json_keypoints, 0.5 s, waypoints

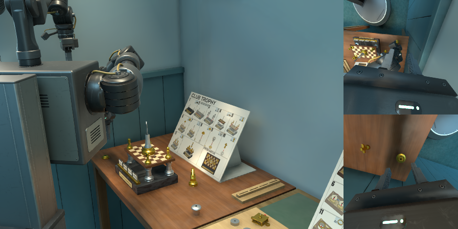R 556 24 94, 0 0 -100, -95 31 0, 54. L 510 119 443, 0 0 -100, 84 54 0, 37. Base. Camera -868 -605 674, 93 20 -30, 19 -98 -4
{"right": {"points": [555.5, 23.8, 213.8, 591.4, 12.2, 94.0, 520.6, 35.4, 93.7]}, "left": {"points": [510.1, 119.8, 563.2, 533.8, 134.8, 443.1, 485.9, 104.2, 443.3]}, "base": [0.0, 0.0, 0.000]}

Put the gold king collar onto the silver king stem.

{"right": {"points": [555.0, 23.6, 133.3, 590.8, 12.0, 13.4, 520.0, 35.1, 13.2]}, "left": {"points": [510.5, 120.2, 562.9, 534.2, 135.1, 442.9, 486.3, 104.6, 443.0]}}
